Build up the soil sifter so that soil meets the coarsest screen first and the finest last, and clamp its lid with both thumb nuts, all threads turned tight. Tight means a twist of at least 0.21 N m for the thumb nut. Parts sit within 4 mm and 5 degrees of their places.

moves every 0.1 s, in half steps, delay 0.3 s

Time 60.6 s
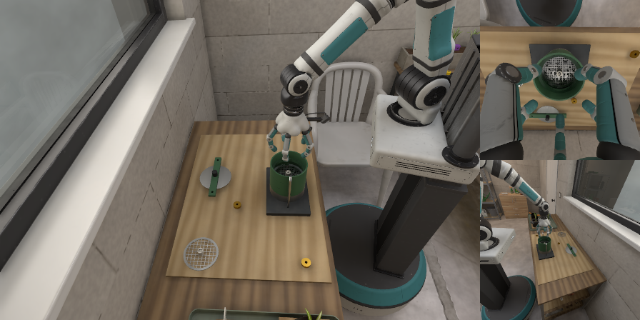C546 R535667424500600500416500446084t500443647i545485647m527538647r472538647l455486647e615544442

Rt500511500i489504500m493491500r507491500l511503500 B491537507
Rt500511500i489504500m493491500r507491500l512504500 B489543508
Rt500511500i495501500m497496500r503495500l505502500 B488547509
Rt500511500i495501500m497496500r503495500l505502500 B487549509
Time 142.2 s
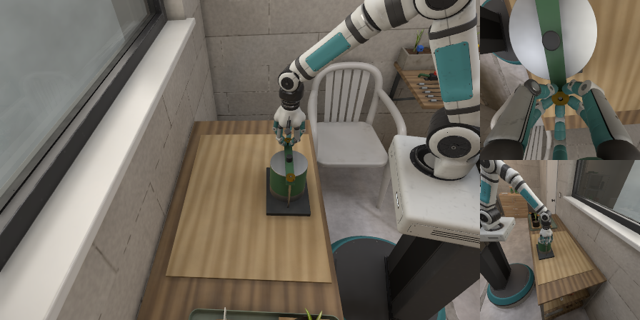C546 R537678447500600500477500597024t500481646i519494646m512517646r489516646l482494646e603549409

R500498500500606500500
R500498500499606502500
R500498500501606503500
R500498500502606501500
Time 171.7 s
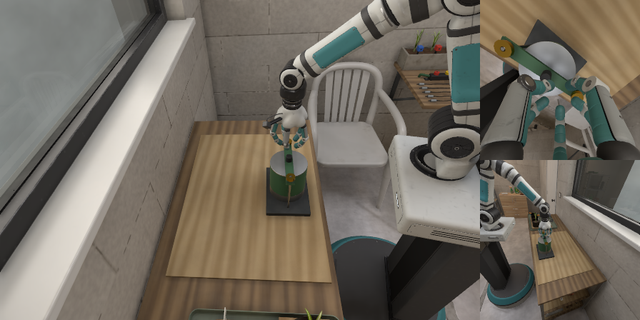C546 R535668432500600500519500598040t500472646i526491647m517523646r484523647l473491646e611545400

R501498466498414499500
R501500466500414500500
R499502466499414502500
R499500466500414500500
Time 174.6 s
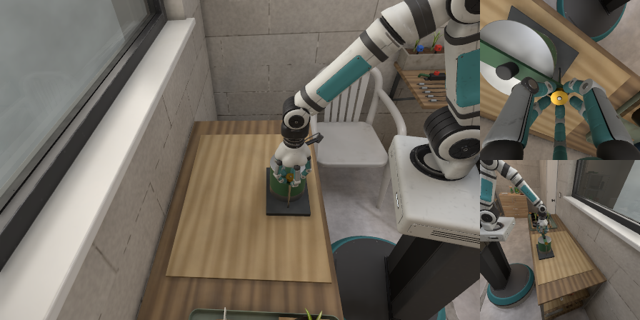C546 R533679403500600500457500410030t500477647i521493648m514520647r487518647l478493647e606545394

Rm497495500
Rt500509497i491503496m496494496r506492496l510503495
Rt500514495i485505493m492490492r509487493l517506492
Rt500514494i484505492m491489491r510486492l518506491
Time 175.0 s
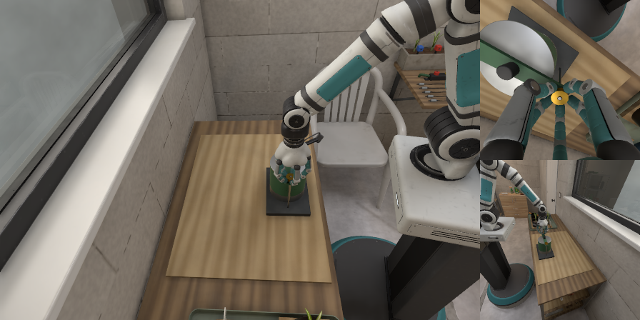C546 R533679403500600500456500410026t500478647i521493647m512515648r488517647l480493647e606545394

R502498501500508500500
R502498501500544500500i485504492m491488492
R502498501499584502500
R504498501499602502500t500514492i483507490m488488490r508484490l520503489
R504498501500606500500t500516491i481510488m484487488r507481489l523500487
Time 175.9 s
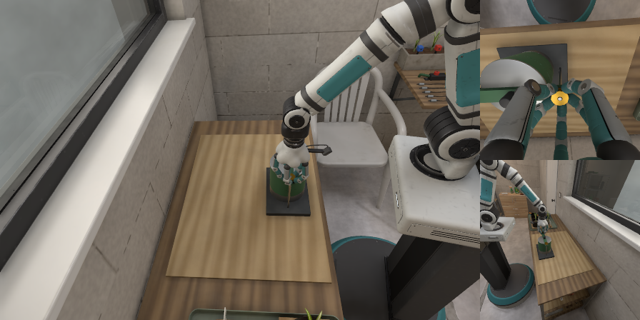C546 R533679403500600500405500470022t500480647i519492646m514513646r491517646l481498647e606546394

R504498501500608500500t500514492i483509490m484489489r506481490l522497488
R504498501499608502500t500516492i481510489m483487488r507480489l524497487
R504498501499606502500t500516491i481510488m482487487r508479488l525497486
R504498501499606502500
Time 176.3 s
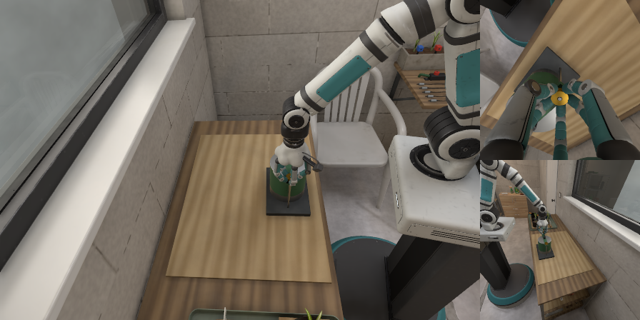C546 R533679403500600501412500547022t500480647i519493646m513514646r490516647l481496647e606545394

R504498501498606499500
R502498501498608499500r507479488l525496486
R501500503500608500500
R501498503501608503500m481488487l526495486
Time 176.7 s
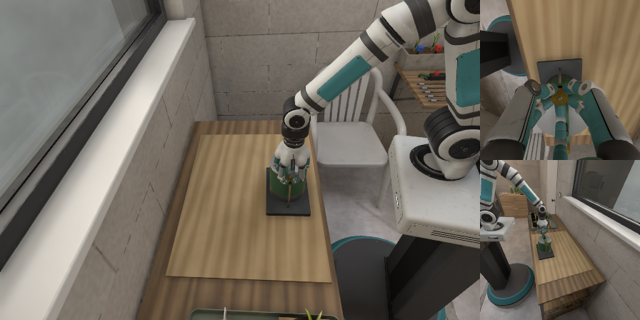C546 R533679403500600500472500596022t500481647i519494646m513514646r490516646l481496647e606545394

R502498501501594503500
R501498503499554502500i482513488m477491487r505480489l527489486
R501498503500520500500i484516489m474494488r502478489
hold
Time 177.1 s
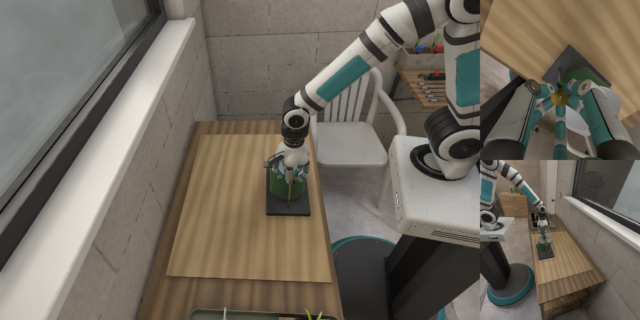C546 R534679403500600500547500588023t500480647i518491646m516511646r492516646l481500646e606545394

Rt501517491i487518489m474496488r501476488
Rt500512495i490510494m483496493r503485493l520492492
Rt500503499i498503499m496499499r500496499l505498499
R502496501t500499500i500499500m500501500r500501500l500499500
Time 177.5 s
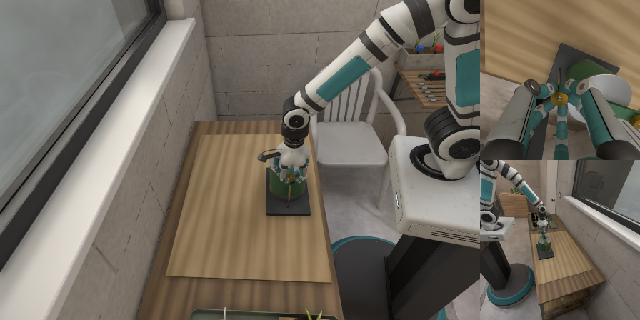C546 R533679403500600500560500580022t500479647i517491646m516509645r493517646l480502647e606546394

Ri501500500m500501500l500499500
Rt500499499r499500499l500498499
Ri501500499m500501499l500498499
R504496501t500497499i504499499m501504499r497502499l497497499
R504494501t500494500i509500500m502510500r492505500l492493500
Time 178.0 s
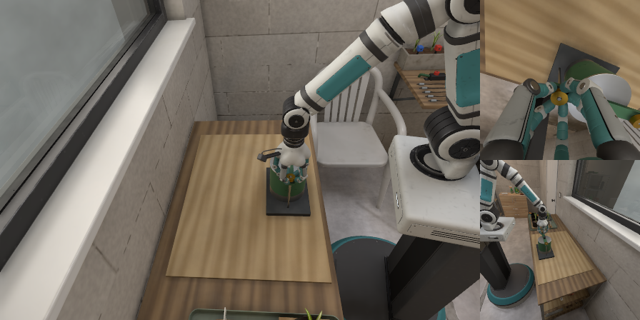C546 R533679403500600500560500580027t500477648i518489646m518510646r493519646l478503647e606546394

R504486501t500491500i511500501m503515501r490507500l490489500
R501476503t500490500i512499501m503514502r490508501l491490501
R504462501t500490500i512498501m504512502r491508501l491492501
R506444502t500490499i512498500m505510500r492509500l491495500
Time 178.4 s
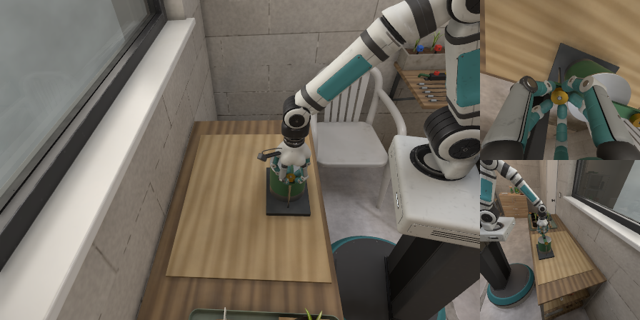C546 R533678403500600500561500580039t500471647i525489646m519519645r486523646l472496646e607545394

R511430499t500492500i509498500m504508500r494507500l492496500
R522426499i505499500
R532430498
R537442498
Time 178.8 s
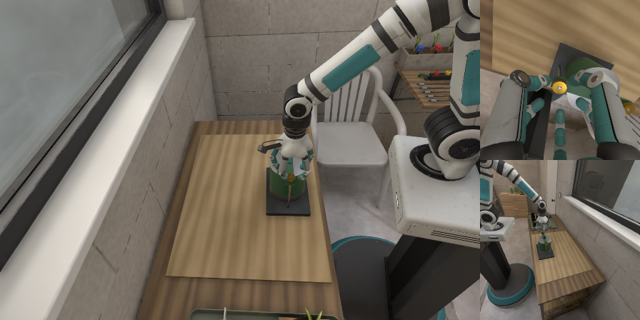C546 R534666403500600500561500580065t500459646i539487647m524532646r477533646l461488647e616543393

R535458497
R528472497
R520482498
R510490501
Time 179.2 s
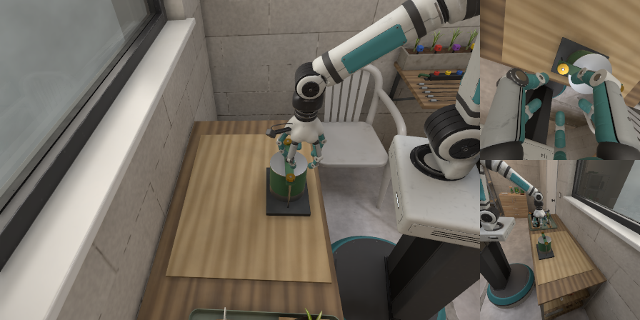C546 R541654402500600500561500580070t500457647i540487647m525535647r475535646l459487647e629541391

hold
hold
hold
hold
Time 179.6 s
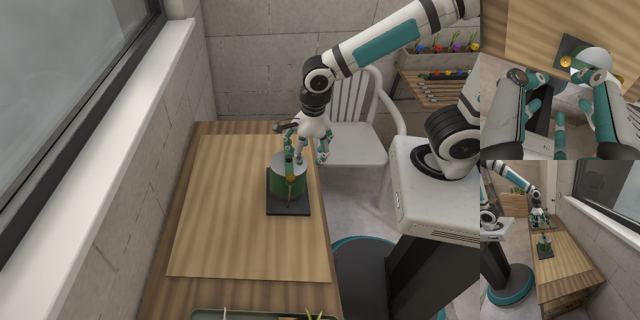C546 R544652402500600500561500580070t500457647i540487647m525535647r475535646l459487647e633541391

hold
hold
hold
hold
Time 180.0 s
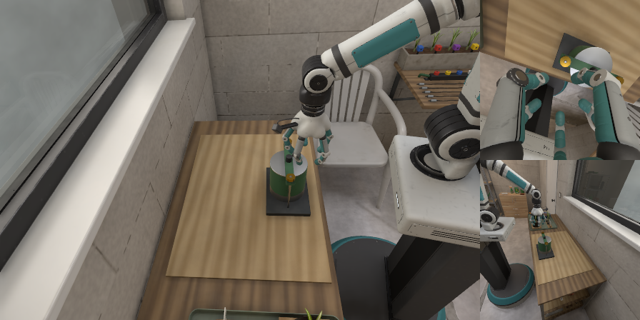C546 R544652402500600500561500580070t500457647i540487647m525535647r475535646l459487647e633541391

hold
hold
hold
hold
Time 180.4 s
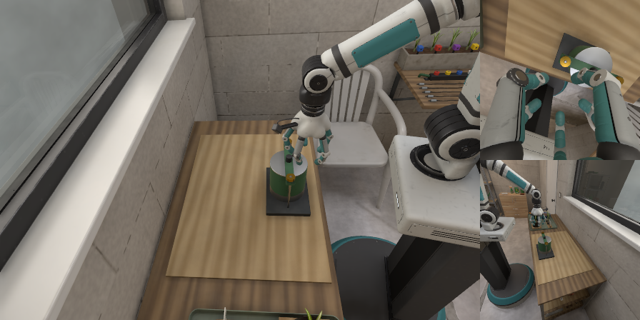C546 R543652402500600500561500580070t500457647i540487647m525535647r475535646l459487647e633541391

done
